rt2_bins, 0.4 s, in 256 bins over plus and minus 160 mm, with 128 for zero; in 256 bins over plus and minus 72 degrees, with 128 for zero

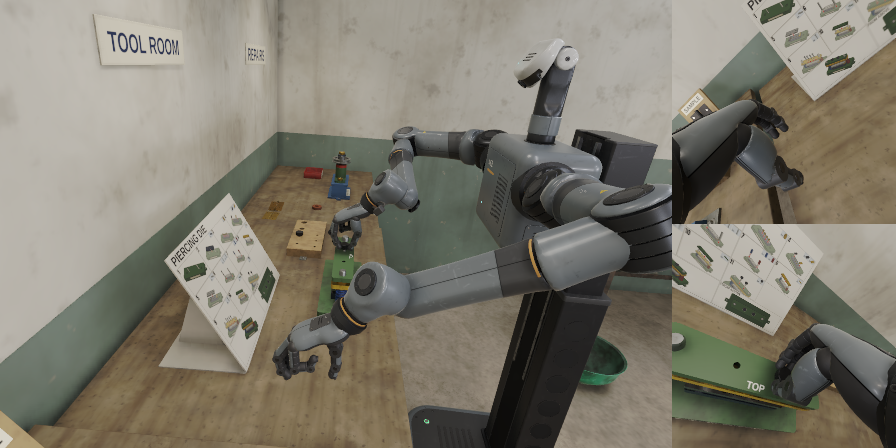R 498 -61 144, 3 -1 -100, 98 -21 3, 17, tips 17 27 123, 25 59 124, 6 63 124, -14 43 57. L 520 420 113, 0 0 -100, -100 -4 0, 65, tips 17 -6 123, 27 -87 125, 6 -87 125, -13 -40 66. Base. Camera 451 976 633, 7 -92 -38, -99 -10 6

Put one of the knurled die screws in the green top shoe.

0 126 127 128 127 129 181 202 127 117 131 128 133 129 128 137 131 128 128 128 128 128 128 128 128 128 82 128 128 128 128 128 128 128 128 128 128 128 128 128 128 128
